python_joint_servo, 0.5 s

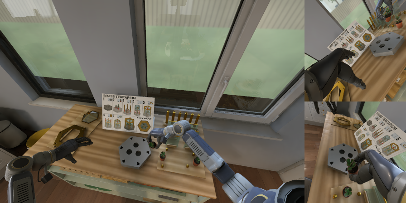R joints 44 32 -72 87 55 -65 -13, 465 -46 157, -19 21 -96, 72 69 1, 32, tips 15 21 125, 24 68 126, 7 68 125, -10 43 56, -22 42 51. L joints 86 23 -51 83 72 -82 -75, 446 354 174, 26 -22 -94, -72 60 -34, 96, tips 15 12 123, 21 -106 124, 4 -106 125, -13 -107 122, -28 -104 102. Torso joints 732. Base. Camera 117 -7 802, 75 -7 -65, -9 -100 0
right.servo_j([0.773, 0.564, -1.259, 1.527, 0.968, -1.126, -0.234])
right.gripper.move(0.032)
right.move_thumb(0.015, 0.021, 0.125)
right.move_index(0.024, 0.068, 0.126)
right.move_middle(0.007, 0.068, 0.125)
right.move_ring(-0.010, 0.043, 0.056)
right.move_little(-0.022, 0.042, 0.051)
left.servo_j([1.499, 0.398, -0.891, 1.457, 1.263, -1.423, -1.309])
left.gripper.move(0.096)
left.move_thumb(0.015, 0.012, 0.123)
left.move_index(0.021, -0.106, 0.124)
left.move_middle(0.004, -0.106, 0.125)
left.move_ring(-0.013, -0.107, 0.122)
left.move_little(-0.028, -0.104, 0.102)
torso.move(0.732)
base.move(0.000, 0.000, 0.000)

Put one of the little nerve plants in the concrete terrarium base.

right.servo_j([0.592, 0.519, -1.146, 1.300, 1.184, -0.954, -0.155])
right.gripper.move(0.017)
right.move_thumb(0.017, 0.040, 0.120)
right.move_index(0.022, 0.058, 0.123)
right.move_middle(0.006, 0.060, 0.123)
right.move_ring(-0.011, 0.043, 0.055)
left.servo_j([1.499, 0.399, -0.890, 1.458, 1.263, -1.424, -1.308])
